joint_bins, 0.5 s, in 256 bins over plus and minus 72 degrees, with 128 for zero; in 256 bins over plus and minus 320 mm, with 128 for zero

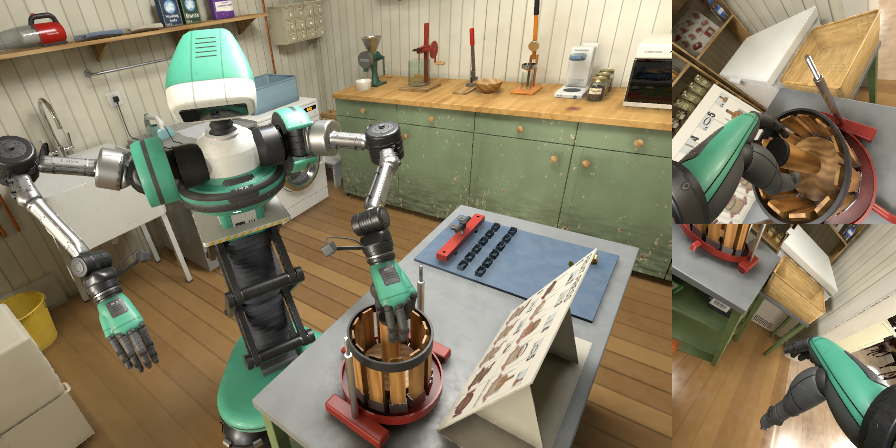R joints 24 116 -48 135 -119 20 -141, 367 -346 136, 0 -1 -100, 96 26 0, 96, tips 15 -12 123, 21 105 125, 4 106 125, -12 107 122, -28 104 102. L joints 101 36 -103 80 70 -52 46, 652 142 185, 0 0 -100, -99 13 0, 55, tips 15 -12 124, 24 -81 125, 6 -82 125, -10 -40 62, -21 -39 56. Torso joints 258. Base. Camera 1194 -176 808, -80 33 -50, 44 89 -10

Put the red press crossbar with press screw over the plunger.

128 128 128 128 128 128 128 255 128 128 128 128 128 128 128 128 128 128 128 128 128 128 128 131 129 130 129 130 124 126 148 128 128 128 128 128 128 128 128 128 128 128 129 128 128 128 128 128 128 128
